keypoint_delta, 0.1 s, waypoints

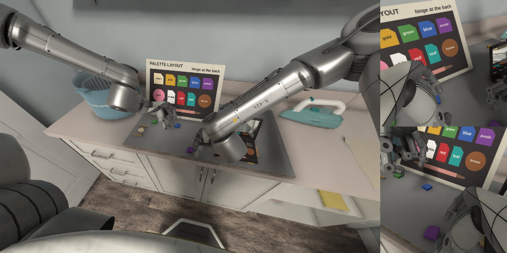R 21 481 321, -42 91 3, 8 0 100, 23, tips 15 23 123, 17 78 124, 7 47 80, -11 43 71. L -80 413 406, 43 89 -17, -36 -1 -93, 24, tips 15 -22 122, 17 -79 124, 7 -47 80, -11 -44 72. Base. Head 11 47. Camera 524, 0 73 68, 100 0 0

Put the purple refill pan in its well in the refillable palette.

R498501501499499504497499495t500500500m500500500r500500500 L501499498502500507498500499t500500500i500500500m500500499r500500499 B500500500 E497499
